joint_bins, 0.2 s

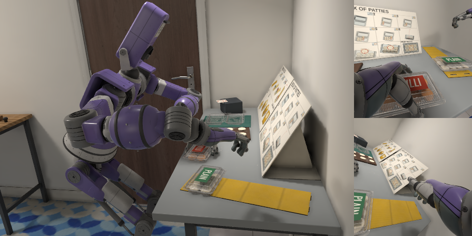R joints 89 87 -51 83 129 -56 -53, 526 -444 159, 24 20 -95, 76 57 31, 0, tips 64 96 80, 23 80 105, 4 84 111, -13 78 106. L joints 92 33 -90 133 16 -67 109, 394 -90 18, -5 -57 -82, -99 14 -4, 96, tips 12 6 124, 24 -111 120, 3 -107 122, -13 -121 113. Torso joints 331. Base. Camera 544 -1234 545, -19 94 -30, 98 17 -9

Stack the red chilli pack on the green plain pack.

128 128 128 128 128 128 128 0 128 128 128 128 128 128 128 128 128 128 128 128 138 123 135 132 143 118 127 227 128 128 128 128 128 128 128 128 128 128 128 128 128 128 128 128
